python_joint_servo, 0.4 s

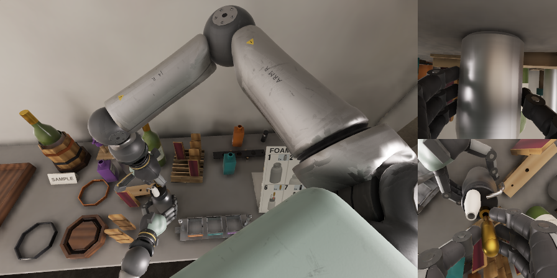R joints 104 8 -114 106 -71 1 162, 464 -26 223, 11 -10 -99, 91 42 6, 14, tips 0 -15 144, 23 12 145, 0 16 147, -23 14 146. L joints 0 31 -61 104 19 -16 -71, 448 -18 66, 73 -56 -40, 61 79 1, 67, tips 0 45 145, 23 -39 146, 0 -39 146, -23 -37 146. Torso joints 841. Base. Head -30 50. Camera 121 -38 784, 55 -32 -77, -50 -87 0
right.servo_j([1.810, 0.133, -1.996, 1.857, -1.244, 0.016, 2.833])
right.gripper.move(0.014)
right.move_thumb(0.000, -0.015, 0.144)
right.move_index(0.023, 0.012, 0.145)
right.move_middle(0.000, 0.016, 0.147)
right.move_ring(-0.023, 0.014, 0.146)
left.servo_j([-0.006, 0.547, -1.065, 1.819, 0.331, -0.283, -1.235])
left.gripper.move(0.067)
left.move_thumb(0.000, 0.045, 0.145)
left.move_index(0.023, -0.039, 0.146)
left.move_middle(0.000, -0.039, 0.146)
left.move_ring(-0.023, -0.037, 0.146)
torso.move(0.841)
base.move(0.000, 0.000, 0.000)
head.move(-0.524, 0.872)

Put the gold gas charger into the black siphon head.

right.servo_j([1.802, 0.149, -2.011, 1.896, -1.209, -0.047, 2.762])
right.gripper.move(0.000)
right.move_thumb(0.000, -0.012, 0.143)
right.move_index(0.023, 0.011, 0.145)
right.move_middle(0.000, 0.010, 0.145)
right.move_ring(-0.023, 0.015, 0.145)
left.servo_j([-0.006, 0.547, -1.066, 1.817, 0.333, -0.280, -1.237])
left.gripper.move(0.052)
left.move_thumb(0.000, 0.014, 0.140)
left.move_index(0.023, -0.021, 0.143)
left.move_middle(0.000, -0.022, 0.144)
left.move_ring(-0.023, -0.022, 0.144)
